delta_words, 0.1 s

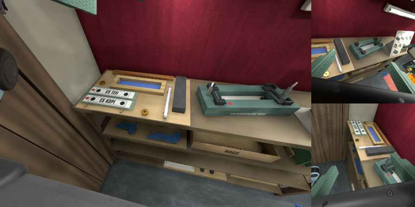R 322 124 114, -73 45 51, 34 -40 85, 110. L -60 13 181, 71 42 57, 68 -21 -70, 110. Base. Camera 425, 0 73 68, 100 0 0

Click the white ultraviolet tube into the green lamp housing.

R left 3 down 2 away 2 tipaway 0
